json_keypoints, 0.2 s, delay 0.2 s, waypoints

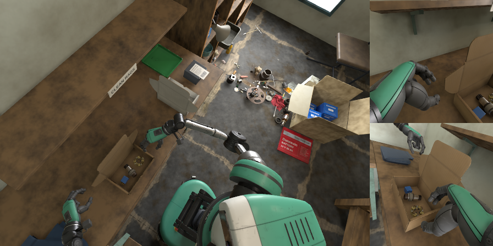R 491 -134 941, -2 39 -92, 70 66 26, 50, tips 16 15 124, 24 79 125, 7 79 125, -10 40 66, -21 39 59. L 596 207 981, 7 -60 -80, -97 15 -20, 32, tips 15 -23 124, 23 -70 126, 6 -70 125, -10 -40 66, -21 -39 59. Base. Camera 314 63 1965, 10 -38 -92, -84 -52 13
{"right": {"points": [494.0, -180.6, 1051.6, 467.0, -157.5, 931.8, 515.8, -111.4, 949.9], "thumb": [15.5, 14.6, 124.4], "index": [23.5, 79.1, 124.9], "middle": [6.6, 79.1, 124.7], "ring": [-10.0, 40.1, 66.0], "little": [-21.2, 39.0, 59.4]}, "left": {"points": [587.4, 278.5, 1076.6, 571.0, 210.7, 975.6, 620.9, 203.1, 985.7], "thumb": [14.6, -23.5, 124.3], "index": [23.2, -70.2, 125.6], "middle": [6.0, -69.8, 125.3], "ring": [-9.7, -40.2, 66.2], "little": [-21.4, -38.7, 59.3]}, "base": [0.0, 0.0, 0.000]}

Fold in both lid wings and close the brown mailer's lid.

{"right": {"points": [508.9, -216.2, 1061.0, 478.8, -183.5, 944.2, 534.4, -144.9, 961.5], "thumb": [15.6, 14.7, 124.4], "index": [23.3, 79.4, 124.8], "middle": [6.6, 79.4, 124.7], "ring": [-10.1, 40.1, 66.2], "little": [-20.9, 39.0, 59.4]}, "left": {"points": [587.2, 278.9, 1076.7, 571.2, 211.2, 975.7, 620.4, 203.7, 985.7], "thumb": [14.8, -23.5, 124.3], "index": [23.2, -69.8, 125.4], "ring": [-9.8, -40.6, 65.5], "little": [-21.1, -38.6, 59.2]}, "base": [-0.2, 0.3, 0.000]}
